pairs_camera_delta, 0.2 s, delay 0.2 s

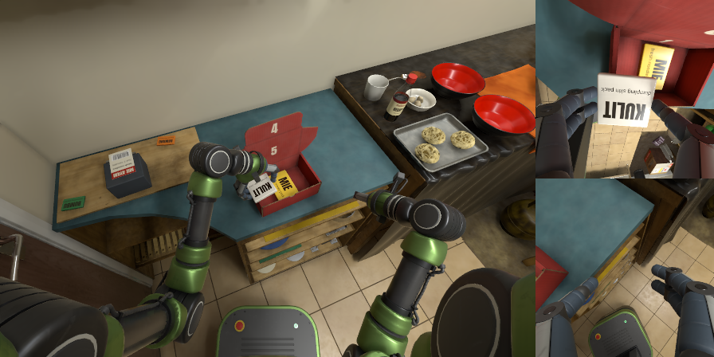R 313 69 722, 21 5 98, 92 33 -21, 73, tips 0 -46 146, 12 44 147, -12 44 146. L -23 24 753, 19 45 87, 87 -49 6, 71, tips 0 44 144, 12 -43 146, -12 -43 145. Base. Head 0 57. Camera 778, 0 -54 -84

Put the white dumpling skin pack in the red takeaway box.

R: position x=+0 y=+0 z=+0 rotation rx=+0.1 ry=+0.0 rz=+0.0 grip=+1 thumb thumb_x=+0 thumb_y=+0 thumb_z=+0 index index_x=+0 index_y=+0 index_z=+0 middle middle_x=+0 middle_y=+0 middle_z=+0 | L: position x=+86 y=-15 z=+50 rotation rx=-5.1 ry=-8.3 rz=+7.4 grip=-15 thumb thumb_x=+0 thumb_y=-7 thumb_z=+0 index index_x=+0 index_y=+6 index_z=-1 middle middle_x=+0 middle_y=+7 middle_z=-1 | base forward=+0 left=+0 turn_left=+0.0
